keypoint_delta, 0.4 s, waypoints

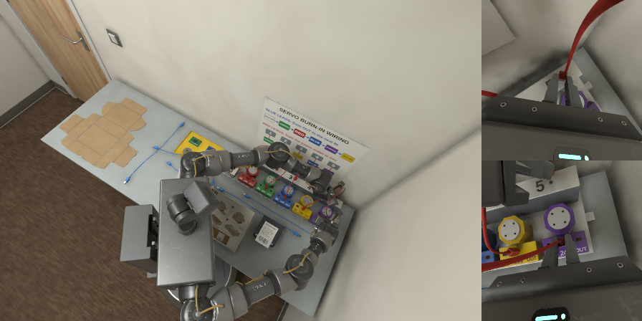R 530 1325 385, 29 82 49, 86 1 -51, 14. L 584 1291 490, 59 79 15, 24 1 -97, 14. Base. Camera 1404, 6 88 48, 100 -6 0

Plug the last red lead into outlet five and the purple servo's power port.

R501506502511500492488500506 L498509500499498515505498488 B500500500
